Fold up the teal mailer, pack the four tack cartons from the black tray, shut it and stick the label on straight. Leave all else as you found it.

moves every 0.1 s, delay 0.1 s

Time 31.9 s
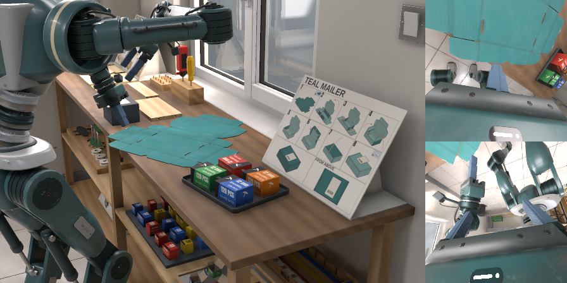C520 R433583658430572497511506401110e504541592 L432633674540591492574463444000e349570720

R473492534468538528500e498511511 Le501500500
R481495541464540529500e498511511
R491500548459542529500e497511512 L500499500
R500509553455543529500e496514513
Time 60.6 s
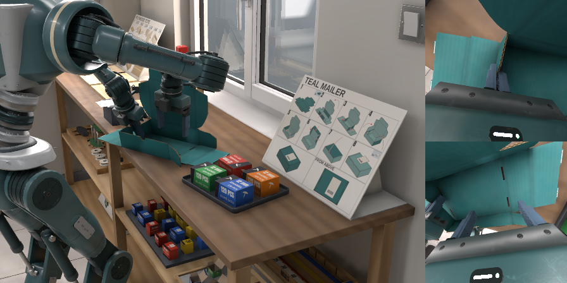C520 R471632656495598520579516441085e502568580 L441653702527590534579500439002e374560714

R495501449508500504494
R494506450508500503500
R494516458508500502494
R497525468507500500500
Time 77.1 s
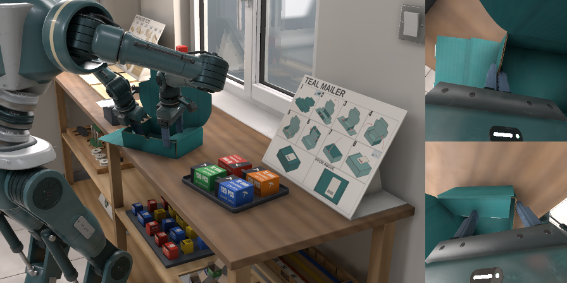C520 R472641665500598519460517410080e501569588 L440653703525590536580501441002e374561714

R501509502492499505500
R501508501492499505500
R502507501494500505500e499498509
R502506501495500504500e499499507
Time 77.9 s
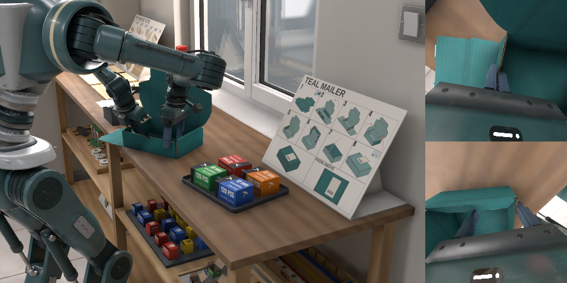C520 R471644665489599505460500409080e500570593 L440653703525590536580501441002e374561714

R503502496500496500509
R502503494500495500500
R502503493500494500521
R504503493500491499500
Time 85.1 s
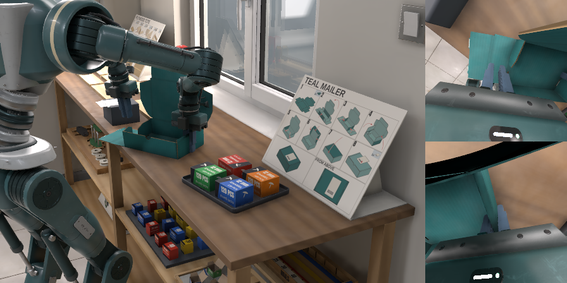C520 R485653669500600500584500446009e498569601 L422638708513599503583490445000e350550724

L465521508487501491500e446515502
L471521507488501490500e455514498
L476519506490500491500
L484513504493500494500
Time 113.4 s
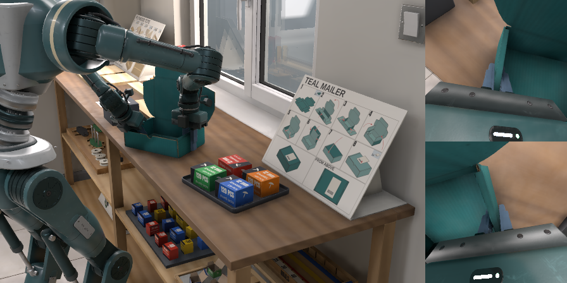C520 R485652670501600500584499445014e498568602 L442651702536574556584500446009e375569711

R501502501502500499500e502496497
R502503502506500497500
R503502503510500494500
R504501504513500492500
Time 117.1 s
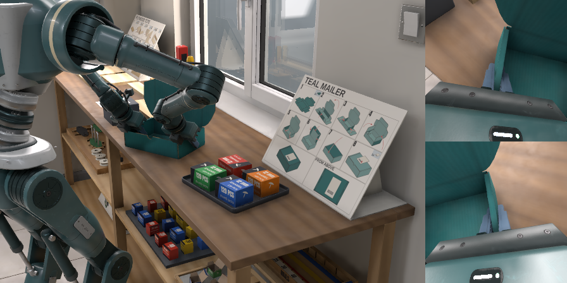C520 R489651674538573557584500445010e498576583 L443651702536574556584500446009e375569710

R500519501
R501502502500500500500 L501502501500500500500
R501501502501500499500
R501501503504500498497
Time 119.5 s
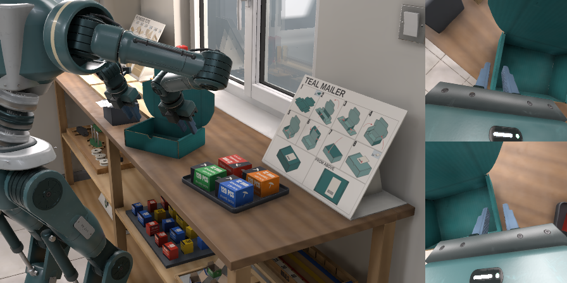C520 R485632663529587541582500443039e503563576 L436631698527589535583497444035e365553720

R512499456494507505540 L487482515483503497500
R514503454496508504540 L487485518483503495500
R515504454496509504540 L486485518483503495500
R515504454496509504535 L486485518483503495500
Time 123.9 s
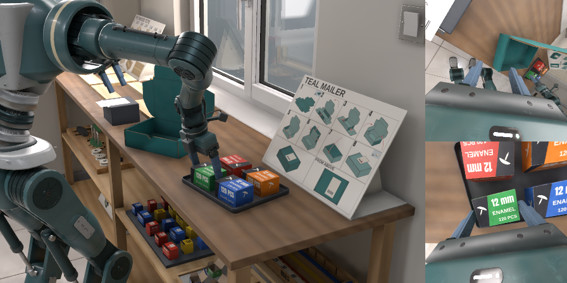C520 R499644606522596517561500421089e491547535 L421614717541586472572450453058e325551725

R500500500500500500497
hold
R500500500500500500497
hold
hold
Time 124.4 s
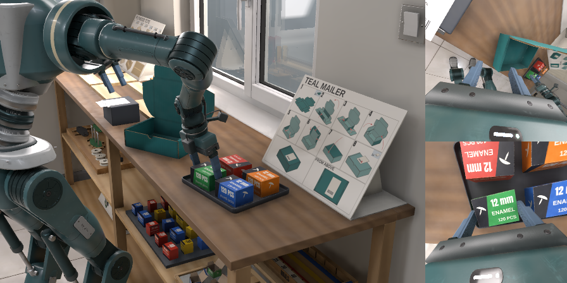C520 R499644606522596517561500421085e491547535 L421614717541586472572450453058e325551725

hold
hold
hold
R500499500
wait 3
R496495510
R491489522
R487485531500499500500
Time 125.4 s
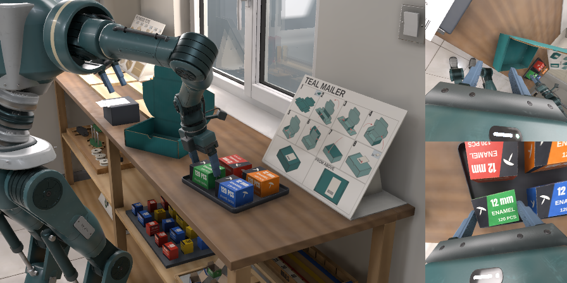C520 R497642610522596517561500421085e493549538 L421614716541586472572450453058e325551725

R485484534500498500500
R482482537501493500500e512509527
R480482538501489500500e512506529
R480482538500486500500e511507531
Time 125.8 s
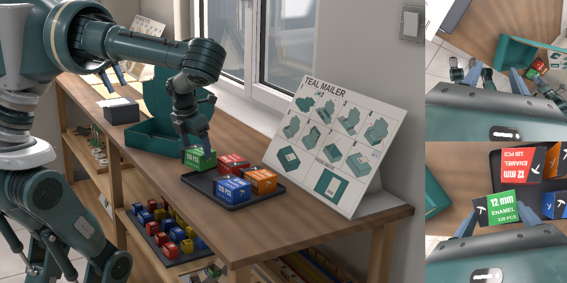C520 R490634626520596519568500427085e498553549 L421614717541586472572450453058e325551725

R479485537500484501500e509508533
R478487540500487501500e510506539
R478489544501491500500
R478493546501494500500
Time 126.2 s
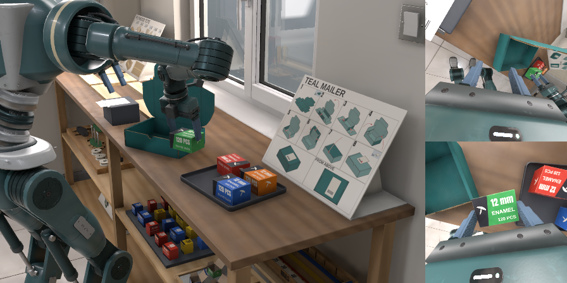C520 R481628645516596522581500442085e503556566 L421614717541586472572450453058e325551725

R478496546500497500500
R479496546
R479497547
R479498547e490505551
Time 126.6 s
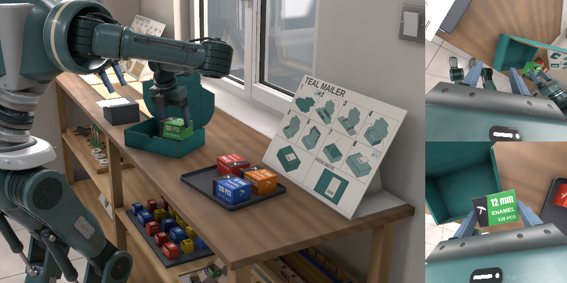C520 R472626665515596522583500444085e503561590 L421614717541587472572450453058e325551725

R479499547e486504550
R480501546e483505546
R481501545e480506543
R483501540e481503536
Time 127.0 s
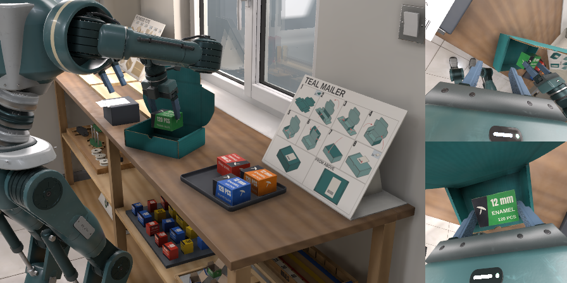C520 R463626687515596522583500444085e496563612 L421614717541587472572450453058e325551725

R486502532
R491501522
R494500513
hold
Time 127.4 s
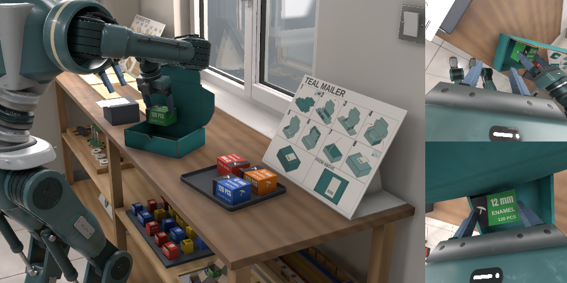C520 R459627698515596522583500444085e490564621 L421614717541586472572450453058e325551725

R499500501
hold
hold
hold
R501509500500499500500
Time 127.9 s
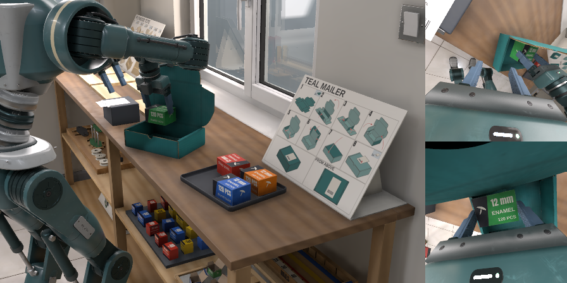C520 R459627698515596523583500444085e490564622 L421614717541586472572450453058e325551725

R501518500
R500521501
R500520501
R500517501
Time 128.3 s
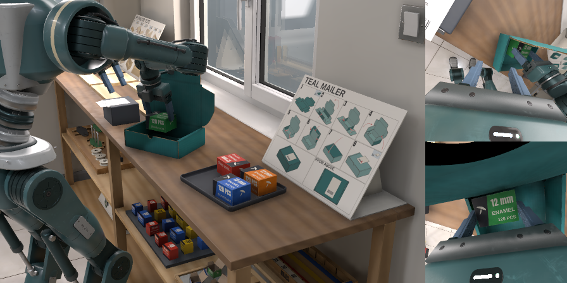C520 R459636698515596523583500445085e488568622 L421614717541586472572450453058e325551725

R500514502
R499510503
R497507503
R496506504
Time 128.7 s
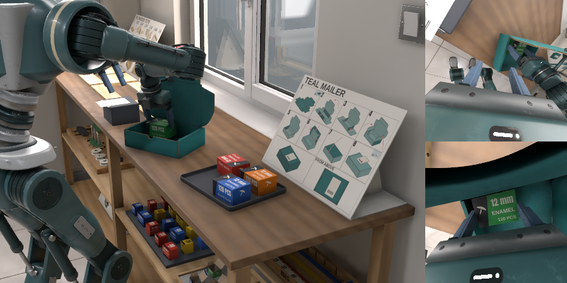C520 R458641700515596523583500445085e486571623 L421614717541586472572450453058e325551725

R496506503
R498507501
R499508500
R500505500e499499502
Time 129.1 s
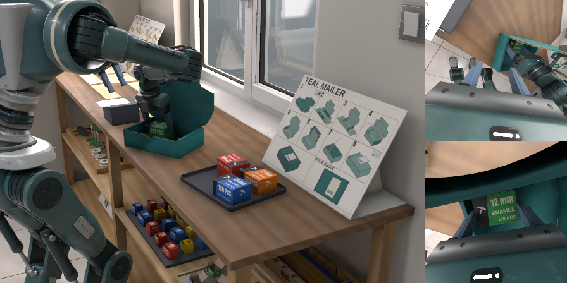C520 R458644700515596523583500445085e485573624 L421614717541586472572450453058e325551725

hold
hold
R500500500
hold
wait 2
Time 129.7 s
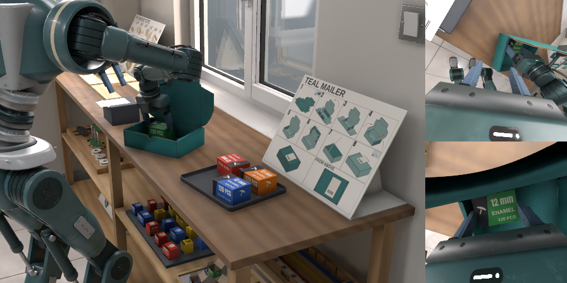C520 R458644700515596523583500445085e485572624 L421614717541586472572450453058e325551725

R500500500500500500505
R500501500
R499502500
hold
hold
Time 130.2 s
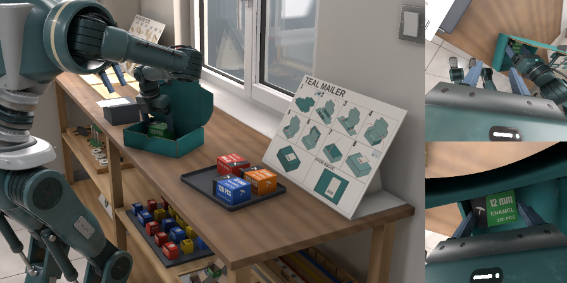C520 R458644700515596523583500445090e485572624 L421614717541586472572450453058e325551725

hold
R500499500
R500492500
R500481500
R498474496
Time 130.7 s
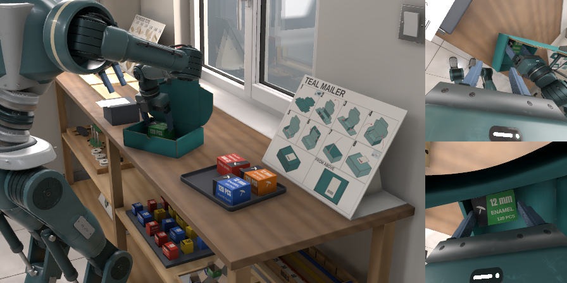C520 R457640700515596523583500445090e486570624 L421614717541586472572450453058e325551725

R497471491500500500511
R504475480
R513481468e522487474
R521490460e525489464
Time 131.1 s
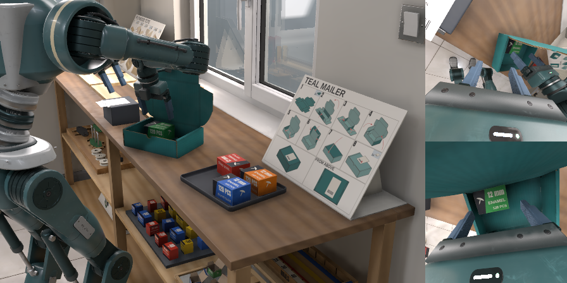C520 R459629691515596523584500445101e493565617 L421614717542586472572450453058e325551725

R526496459e523492459
R528499459e520495455
R528500458e517494453
R528500458e514491452
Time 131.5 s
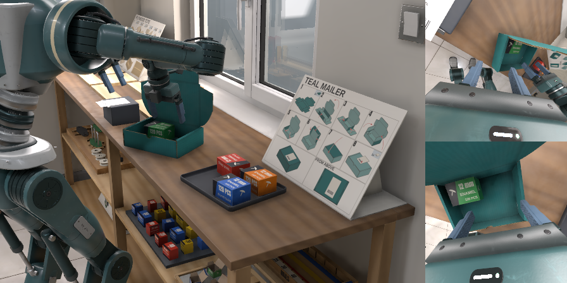C520 R470628672515596523584501445101e501562596 L421614717542586472572450453058e325551725

R528499459
R528499459
R528500458
R529500459499502500500
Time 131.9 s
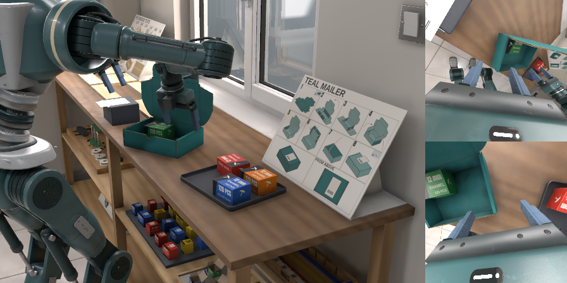C520 R482628653515596524584501445101e504558573 L421614717542586472572450453058e325551725

R530500460499504500500
R531501462499507500500
R532502463500510500500
R532503468500513500500
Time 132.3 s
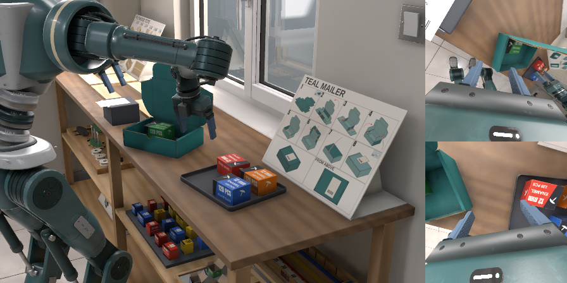C520 R496628636517596522577501437101e500553553 L421614717542586472572450453058e325551725

R531504472499516500500
R529504477499517499500
R527504481500517499500
R524504483500516499500
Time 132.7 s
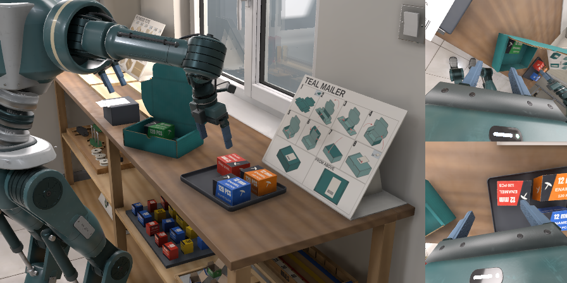C520 R509630625522596516559500419101e497550545 L421614717541586472572450453058e325551725

R520503485500514500500
R515502490500510500500
R509502494500506500500
R504501497
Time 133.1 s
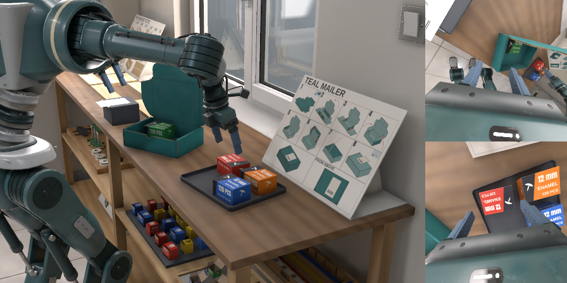C520 R515631620524596513545501411101e496550543 L421614717541586472572450453058e325551725

hold
hold
R503511501
R506522502
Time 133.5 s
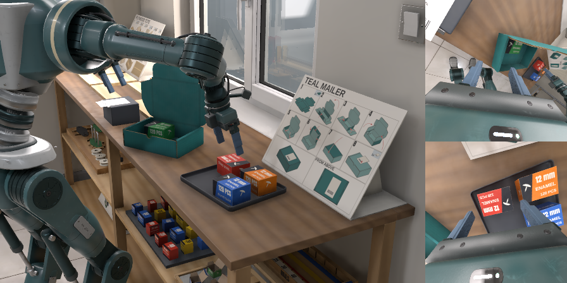C520 R517635620524596513545501411101e496550544 L421614717542586472572450453058e325551725

R506524502
R504521502
R502516501
R501512501e503501507
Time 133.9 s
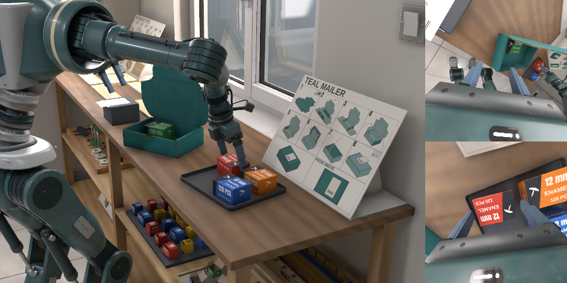C520 R518643620524596513545501411101e498553548 L421614717541586472572450453058e325551725

R500507500
hold
hold
R500500500500500500497
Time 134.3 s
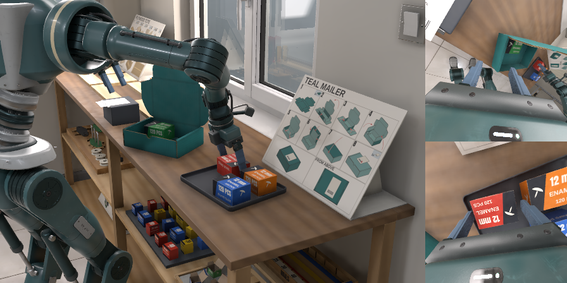C520 R518644620524596513545501411101e498553549 L421614717541586472572450453058e325551725

hold
R500500500500500500497
hold
R500500500500500500497
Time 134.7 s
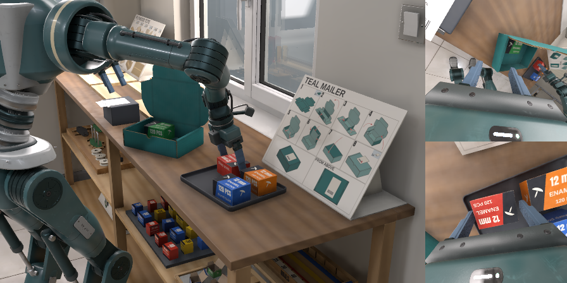C520 R518644620524596513545501411093e498553549 L421614717541586472572450453058e325551725

hold
R500500500500500500497
hold
R500500500500500500497
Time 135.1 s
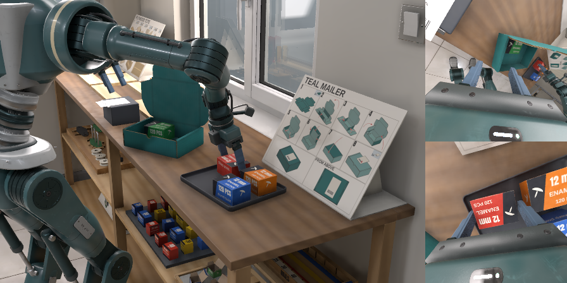C520 R518644620524596513545501411087e498553549 L421614717541586472572450453058e325551725

hold
R500500500499500500497
hold
hold
